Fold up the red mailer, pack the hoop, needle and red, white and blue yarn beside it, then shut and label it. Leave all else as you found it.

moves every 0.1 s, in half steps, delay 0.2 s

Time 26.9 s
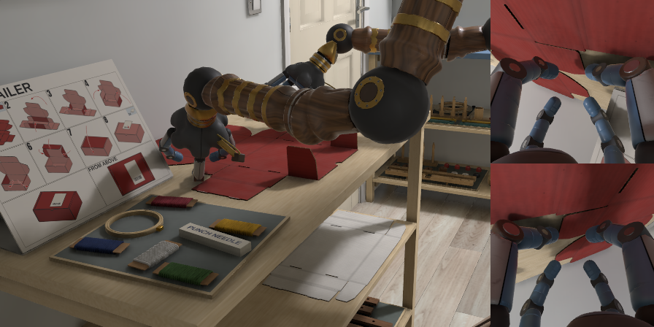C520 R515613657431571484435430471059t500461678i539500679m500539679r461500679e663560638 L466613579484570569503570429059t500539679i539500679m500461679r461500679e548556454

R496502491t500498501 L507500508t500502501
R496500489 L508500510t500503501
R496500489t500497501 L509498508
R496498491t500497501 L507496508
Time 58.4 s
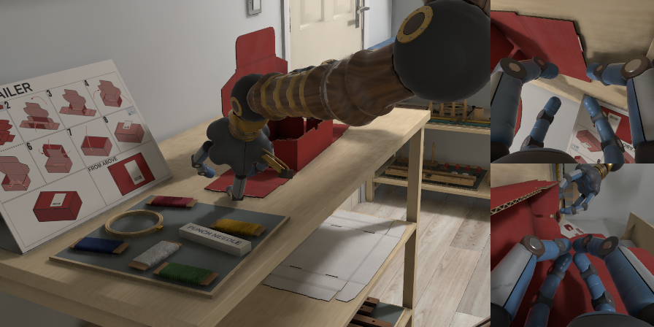C520 R523594612451508413436429530010t500485679i515500679m500515679r486500678e653553653 L487611545479570568507570429060t500540678i540500679m500461679r461500679e552531412

L504502503e484490501
Rt500499500 L505500505
L506500509t500502501
L506498511
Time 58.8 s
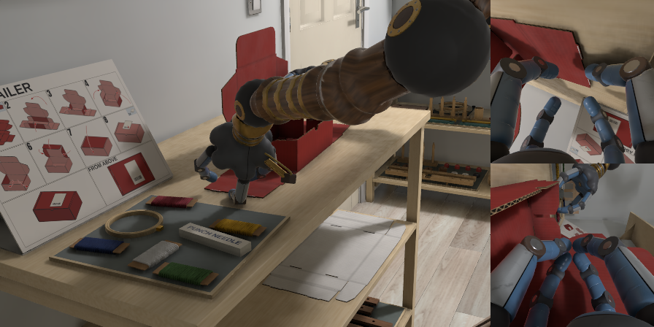C520 R523594612451508413436429530010t500485680i515500679m500515679r485500679e653553652 L488614545479570568507570429058t500538678i540500679m500461679r461500679e549529411

Rt500499500 L506498511
Rr497499501 L506498509t500502501
L505496507
L505492505t500502500
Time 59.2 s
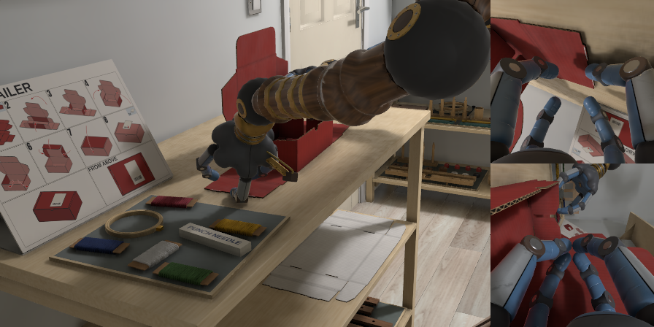C520 R523594612451508413436429530010t500485679i515500679m500515679r485499679e653553652 L489613547479571568507570429059t500539679i540500679m500461679r461500679e550530413

L505490505t500501500
Rr497499500 L505486505
L505482505
L505478507t500497499
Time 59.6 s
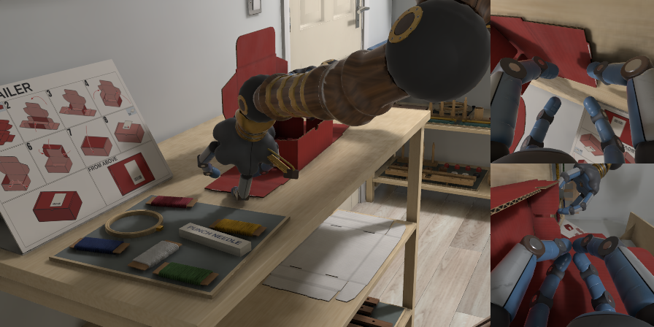C520 R522594612451508413436429530010t500485679i515500679m500515679r485500679e653553652 L489612548479571568507570429062t500542680i540500679m500461679r461500679e550531413

L506476509
L508474512t500496499
Rr496498502 L509474514t500495499
Rt500499500 L510470519
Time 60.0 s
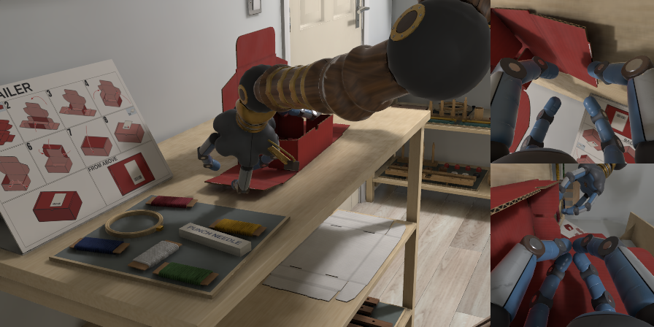C520 R523594612451508413436429530010t500485679i515500679m500515679r486500678e653553652 L489608548479571567507570429063t500543680i540500679m500461679r461500679e551530412

L513468525502500498500t500495498
L518466532t500495498
L519468535t500495499e489506512
L514480523e487498505
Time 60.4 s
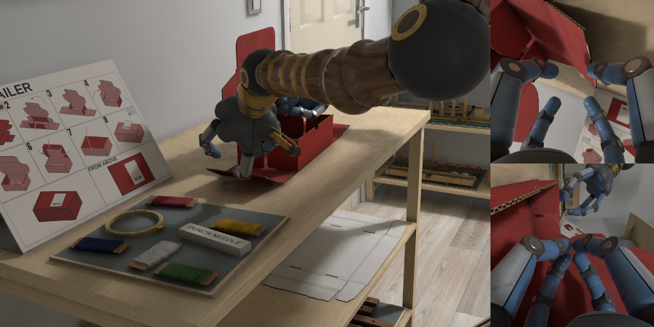C520 R522594612451508413436429530010t500485679i515500679m500515679r485500679e653553652 L491601551479571567507569428061t500541679i540500679m500461679r461500679e551531412

Rr497498502
Lt500499500
hold
Rt500498501 L504498509t500501500
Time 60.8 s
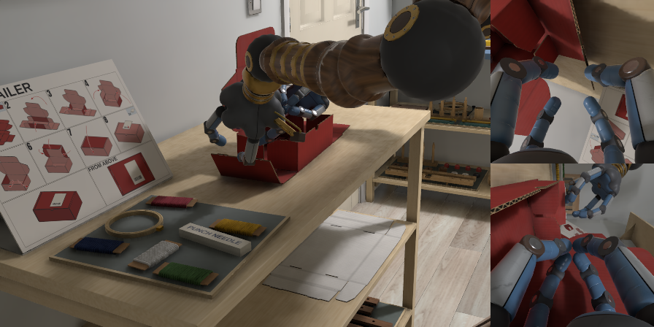C520 R523594612451508413436429530010t500485679i515500679m500515679r485500679e653553653 L493597555479571567507570429057t500537678i540500679m500461679r461500679e549531413

L513488525
Rr498498500 L522480541t500501500
L527486549
L526498550t500501501
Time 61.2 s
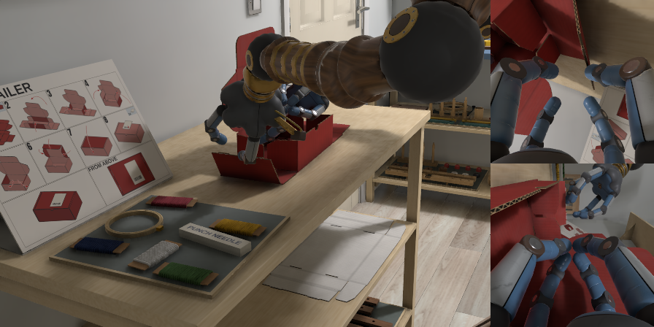C520 R522594612451508413436429530010t500485679i515500679m500515679r484500680e653553653 L494596557479571567507570429058t500538678i540500679m500461679r461500679e549532415

L527510547t500502501
L522518539
L515520526
Rt500499500 L509522508
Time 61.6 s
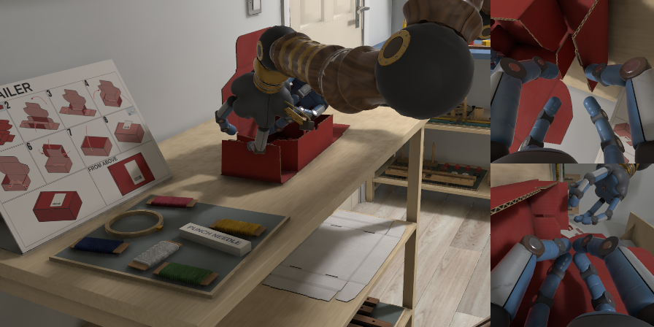C520 R523594613451508413436429530011t500485679i515500679m500515679r486500679e653553653 L499595567479571568507570429059t500539679i540500679m500461679r461500679e550539422

L499534475
L494542452501500496500t500501501e485464464
L494534462498504479500e442444474
L493524484497506465500t500501500e408438499
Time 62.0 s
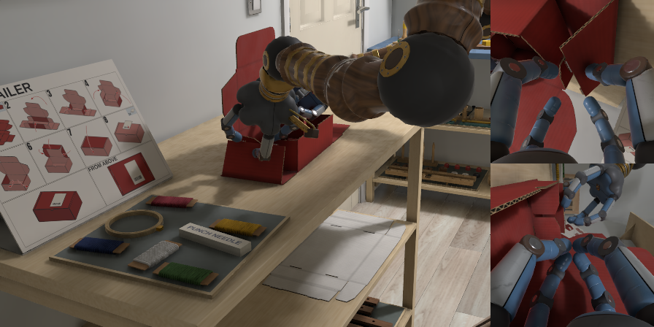C520 R523594613451508413436429530010t500485679i515500679m500515679r486500679e653553653 L501601568479571567507570429059t500539679i540500679m500461679r461500679e551541423

Rr497499501 L489520494496506458500e397436513
Rt500499501 L491520494495508458500r500499500e405444523
L491518494496508458500t500499500
L491518496496508458500
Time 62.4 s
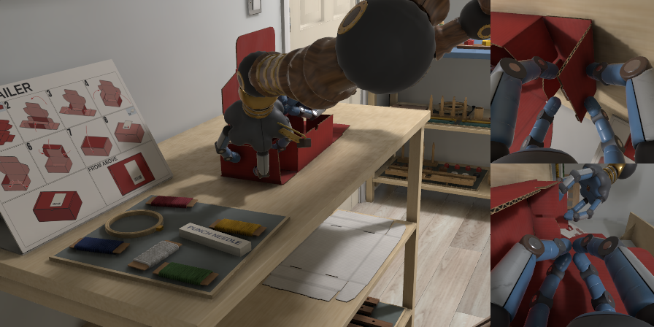C520 R522594612451508413436429530010t500485679i515500679m500515679r485500679e653553653 L499608562497575567520566427061t500541679i540500679m500461679r460501679e535528421

L491520496496508460500
L495518497498508463500r500499499
L502510502499504477500
L506498509
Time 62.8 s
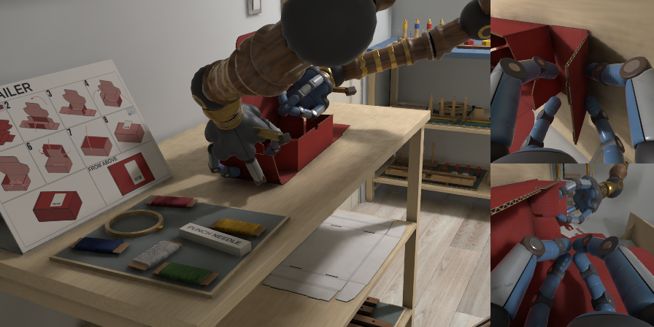C520 R522594612451508413436429530010t500485679i515500679m500515679r485500679e653553652 L498613560525573563535554424060t500540679i540500679m500461679r460500679e522523428

L510486512498500502500
L511476517495500503500r500500501
L514470521493500505500r501500501
L517466528489500506500
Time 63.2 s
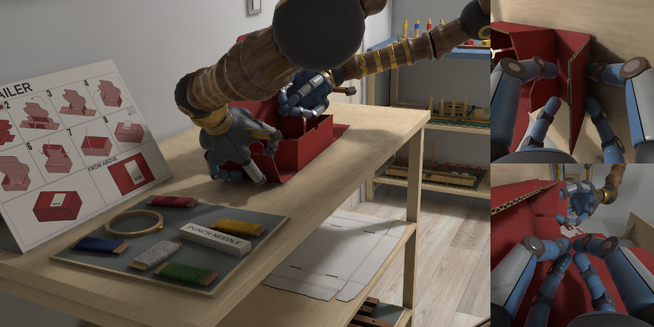C520 R523594612451508413436429530010t500485679i515500679m500515679r485500679e653553652 L498613561533571562539550423060t500540679i540500679m500461679r460500678e520524432

L520464533484500507500t500500499r503498500e448454526
Rr496497501 L524464540481502510500t500499499e441450537
L527468545480502510500r504496499e440454551
Rt500500499 L529474547480502510500t500498499r504494499e442460561
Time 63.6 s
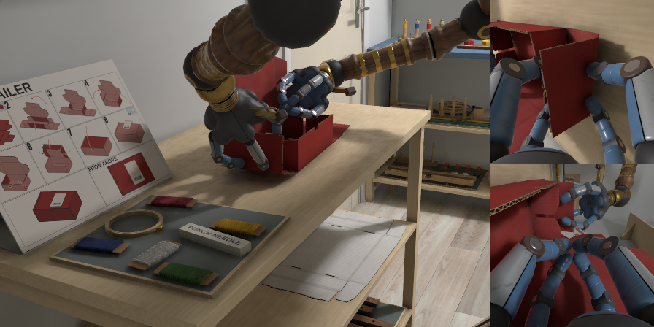C520 R522594612451508413436429529010t500485679i515500679m500515679r485501679e653553652 L500606565529578555537544418061t500541680i540500679m500461679r458503679e512516434

Rr497497501 L529478547481502510500r505493499
L529482549483500511500t500498500r505493499
L529490549486500507500t500497499i495500498m500506498r507495498
Rt500498501 L529494547491502504500t500493498i489501496m499512496r512497496
